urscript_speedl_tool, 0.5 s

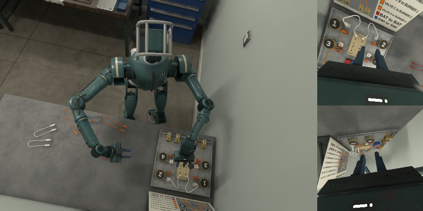R -32 1237 218, 82 58 5, -6 0 100, 28. L 279 1181 149, 0 93 -38, -100 0 0, 30. Base. Camera 2203, 11 91 41, 99 -12 0

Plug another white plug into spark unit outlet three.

speedl(in_tool([0.000, 0.000, 0.000, 0.00, 0.00, 0.00]), a=5) # right
rq_move(191) # right
speedl(in_tool([0.000, 0.000, -0.001, 0.00, 0.00, 0.00]), a=5) # left
rq_move(186) # left
set_base([-0.047, -0.138, -0.003])
